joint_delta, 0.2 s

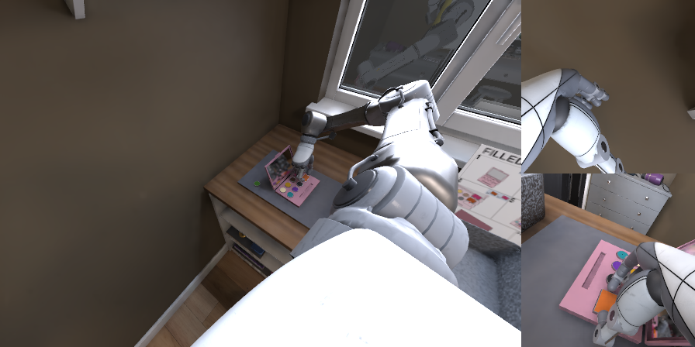R joints 27 86 -69 70 -45 79 60, 356 -563 829, -27 -3 -96, -11 99 0, 19, tips 16 26 122, 17 74 124, 7 48 72, -11 45 64. L joints -2 69 56 141 -120 90 -52, 451 425 1299, 89 -39 -23, -35 -92 18, 104, tips 9 10 133, 25 -112 135, 6 -113 135, -11 -113 131. Torso joints 755. Base. Head -44 48. Camera 109 -55 1452, 48 -46 -75, -69 -72 0

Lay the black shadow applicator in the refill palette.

R500500500499500500500505t500497500i499504500m500499504r500499504 B500500500 E500500
